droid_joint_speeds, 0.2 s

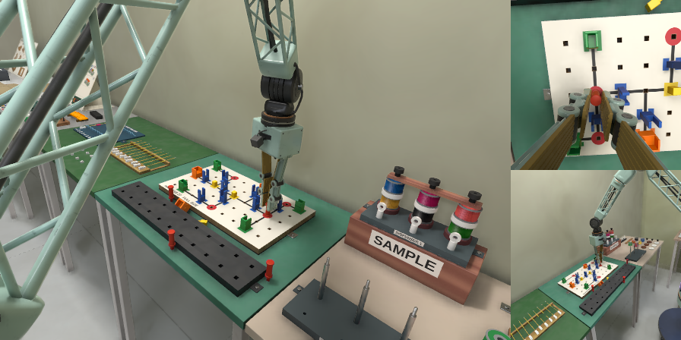R joints -18 39 105 0 36 29, 747 235 52, 0 0 -100, 20 98 0, 17. Torso joints 57. Base. Camera 103 -249 530, 69 58 -43, 67 -74 7

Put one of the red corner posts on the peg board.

[0.00, 0.00, 0.01, 0.00, -0.01, 0.00, 0.82, 0.000, 0.000, 0.000, 0.00]
